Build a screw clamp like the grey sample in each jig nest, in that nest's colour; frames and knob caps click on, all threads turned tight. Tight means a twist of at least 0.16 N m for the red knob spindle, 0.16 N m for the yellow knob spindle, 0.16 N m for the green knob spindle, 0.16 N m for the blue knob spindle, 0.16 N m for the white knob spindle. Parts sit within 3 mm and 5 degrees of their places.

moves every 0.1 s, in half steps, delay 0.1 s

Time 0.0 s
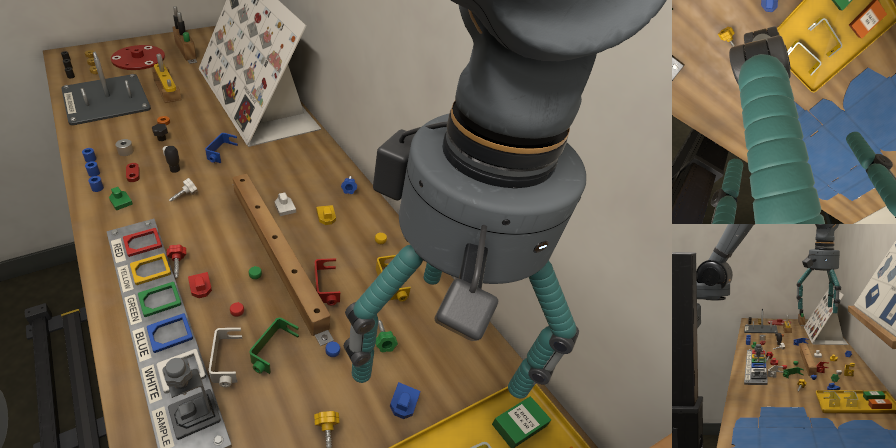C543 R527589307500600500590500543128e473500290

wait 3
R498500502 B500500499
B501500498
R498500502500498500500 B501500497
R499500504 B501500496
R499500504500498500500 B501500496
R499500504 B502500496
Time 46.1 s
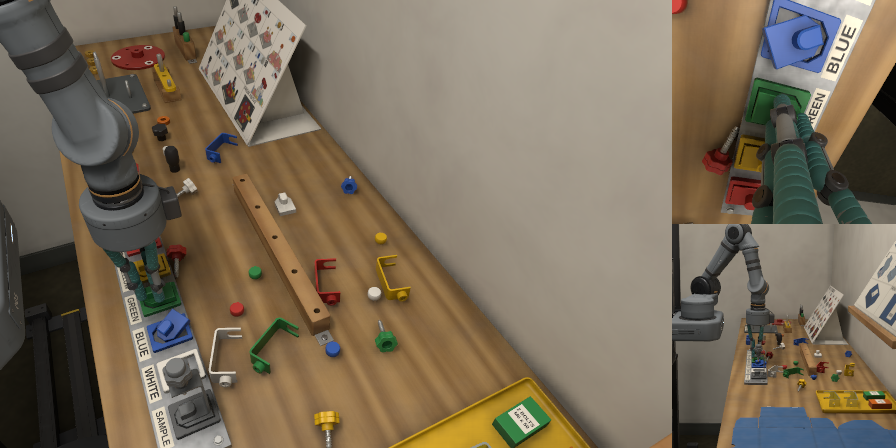C543 R434656372500600500493500400017e410528373

R500500500
hold
hold
hold
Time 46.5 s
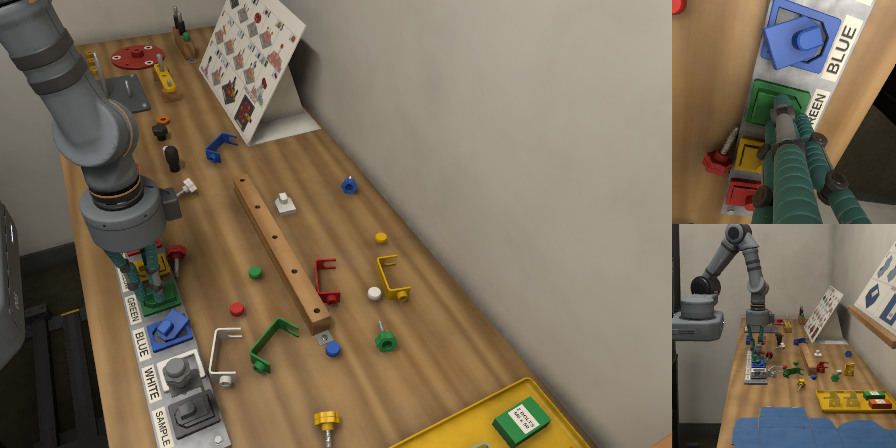C543 R434656372500600500493500400017e410528372

hold
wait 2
R498500500500498500500
R498502500500494500500
R498502502500500500500
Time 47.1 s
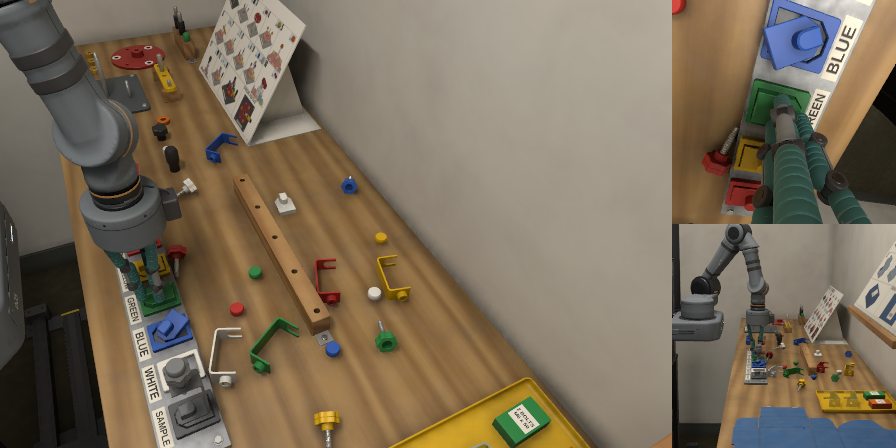C543 R434656372500600500494500400017e410528372

R500502502500506500500
R500500502500502500500
R498500500500494500500
R500500498500498500500
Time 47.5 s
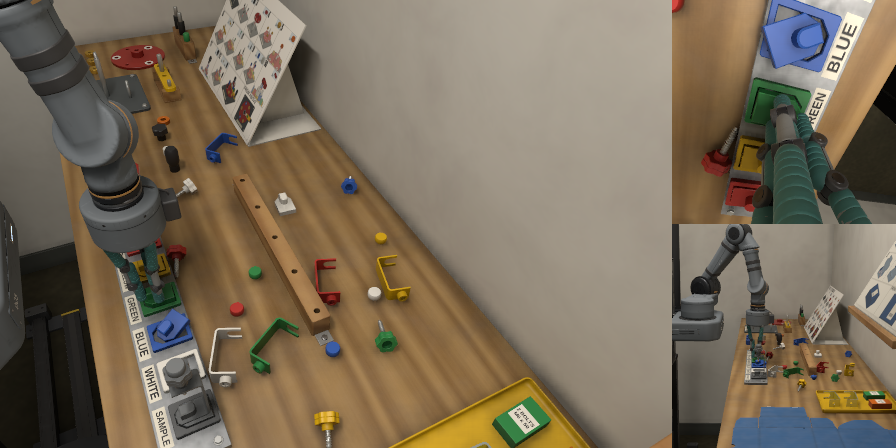C543 R434657373500600500493500400017e411528373

R502502498500506500500
R502502500500504500500
R500500502500498500500
R500504502
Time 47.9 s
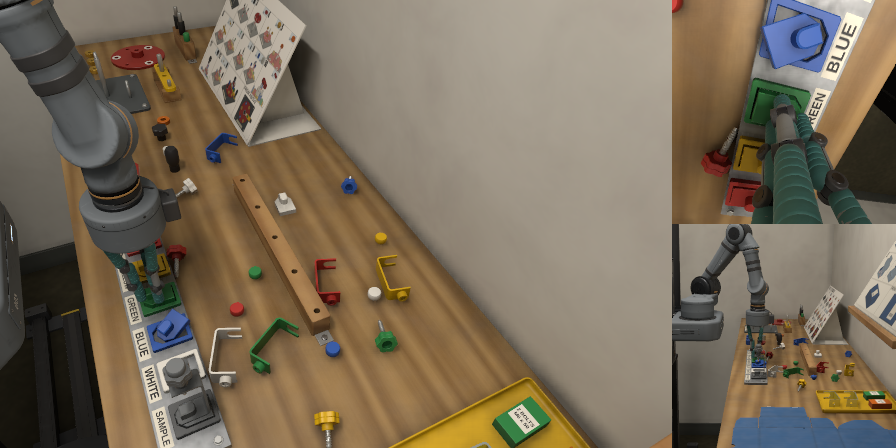C543 R434657373500600500493500400017e411528373

R500506500
R500508498
R500508498
R500506500
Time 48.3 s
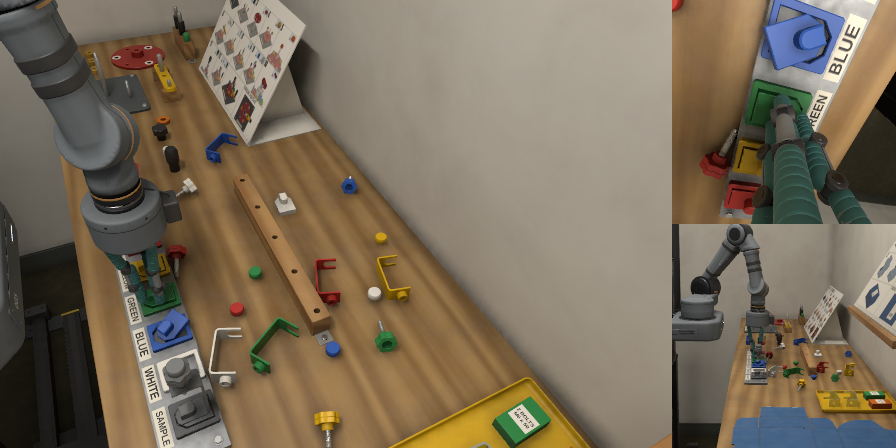C543 R434658373500600500494500400017e412529373

R500508500
hold
R500500500
hold
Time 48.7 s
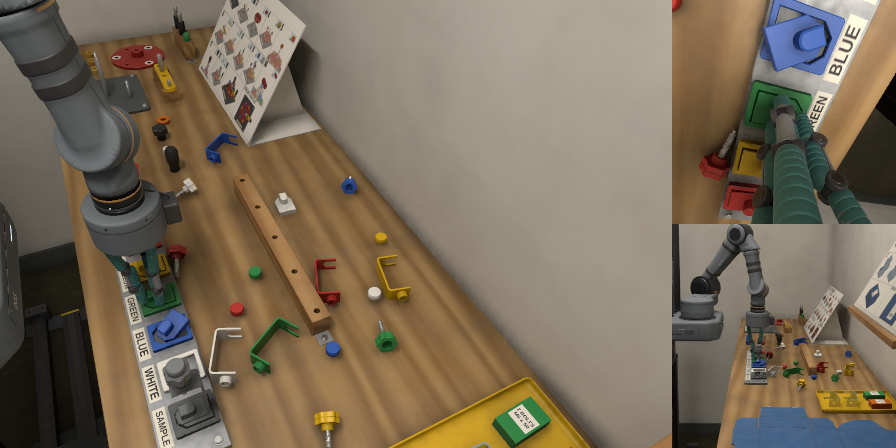C543 R434658373500600500494500400017e412529373

hold
hold
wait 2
R500500500500500500512
hold
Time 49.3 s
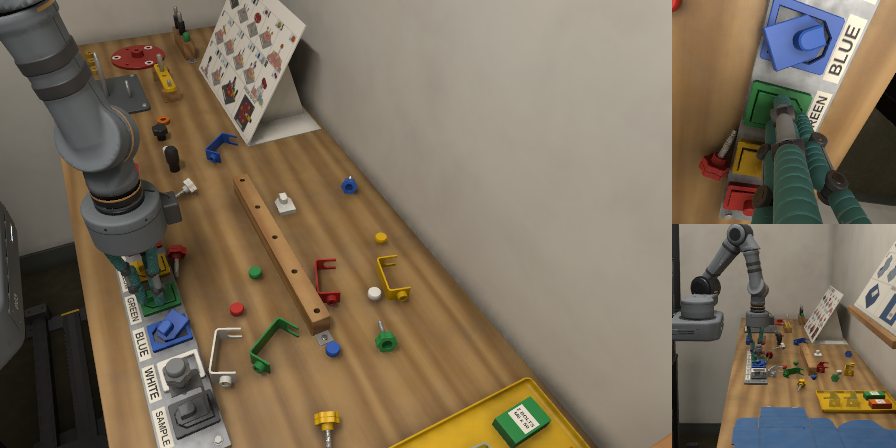C543 R434658373500600500494500400017e412529373

hold
hold
hold
hold
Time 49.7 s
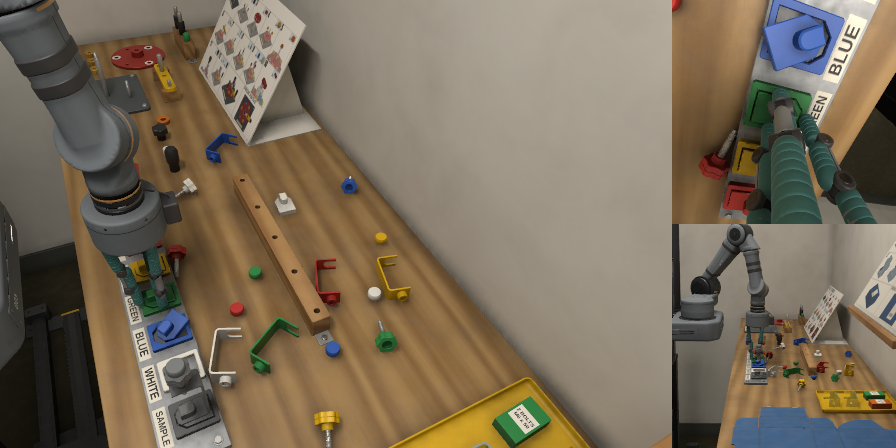C543 R434658373500600500494500400029e412529373

R500494502500496500500
R503476504500490500500
R508464511500474500521
R521468527500442500500
R532480546500414500500
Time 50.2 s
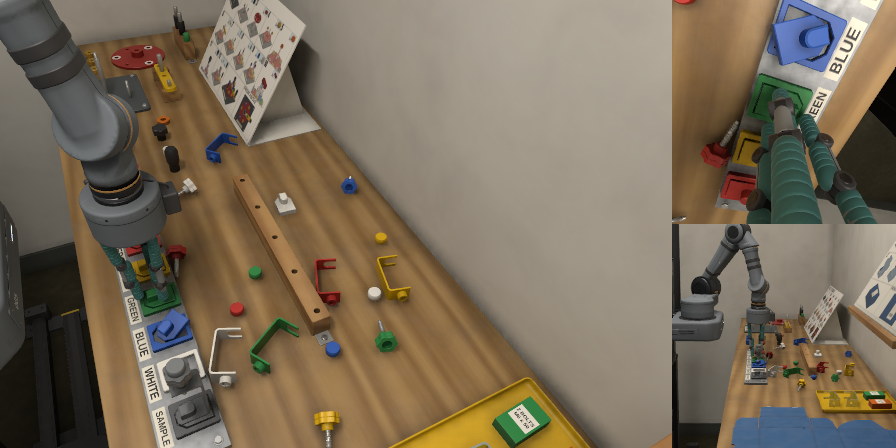C543 R435654374500600500504500400029e409526373

R542488560500402500500
R547492565500400500500
R550494569500400500500
R552494573500402500500
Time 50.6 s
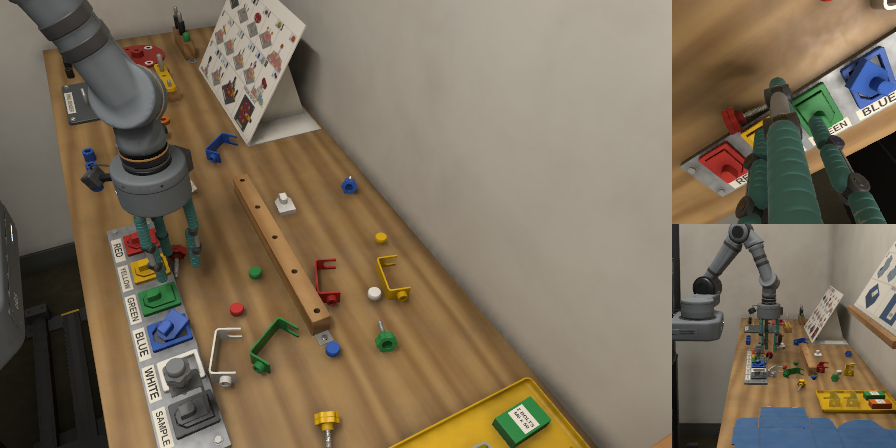C543 R443650385500600500566500425050e411527380

R555494578502404500500
R555496578502406500500e531526540
R557498580502408500500
R558496582502410500500
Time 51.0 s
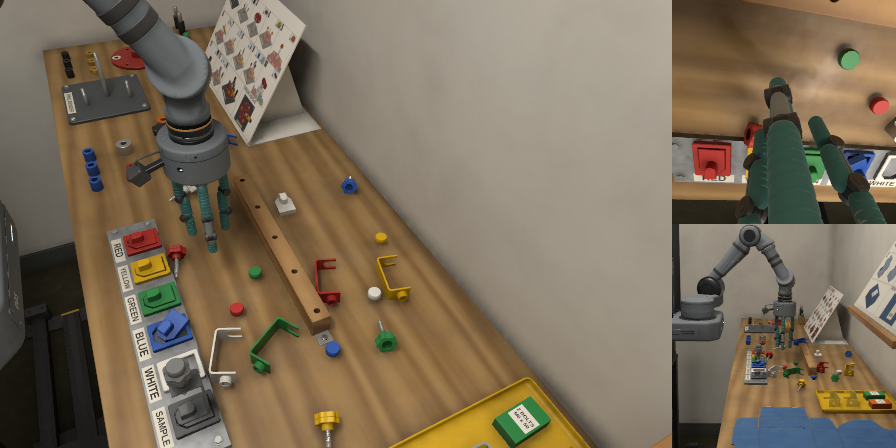C543 R456649404500600499600500497050e420533392

R560498584502414500500
R562500585502416500500
R563500587502420500500
R562500585502430500500
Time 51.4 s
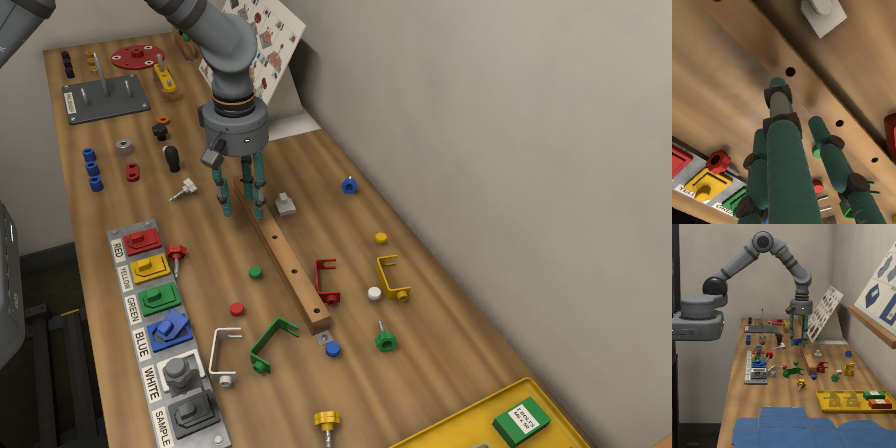C543 R468649420499600499586501551050e427537399

R557506580504450499500
R547512563504470499500
R528518538504490497500
R513518516502504498500
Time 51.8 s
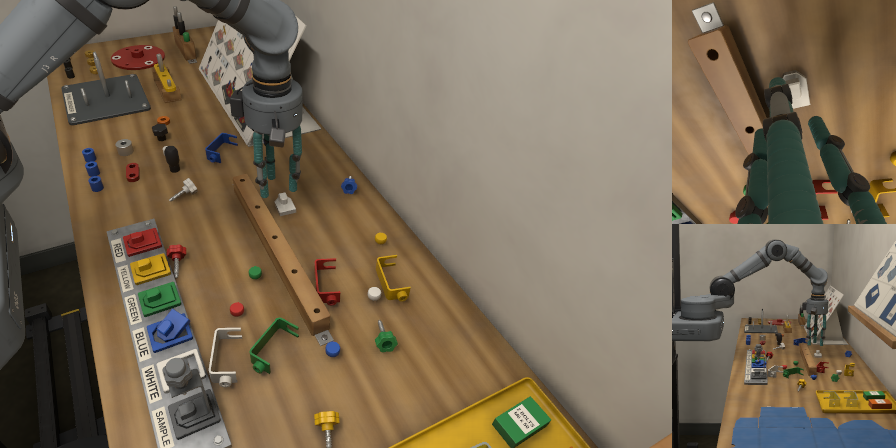C543 R480650437499600499559501581050e439547409

hold
R502502500
hold
hold
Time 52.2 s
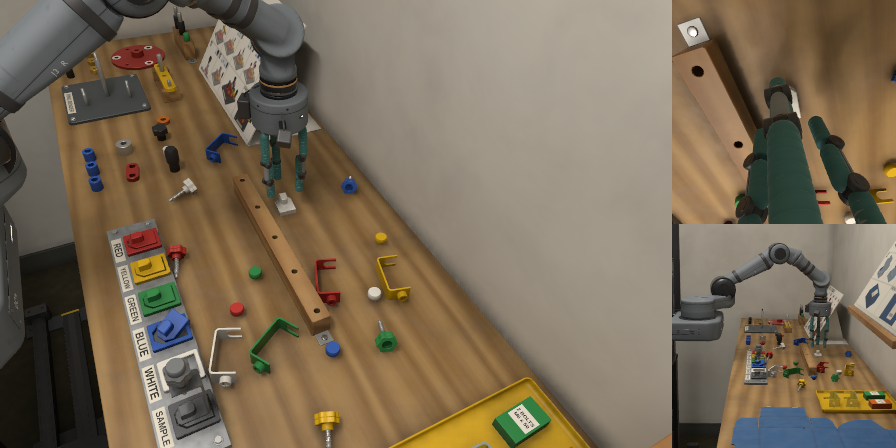C543 R481652438500600499561501580050e439548410

R500510500
R500522500502502500479
R500536500
R500540500500502500500
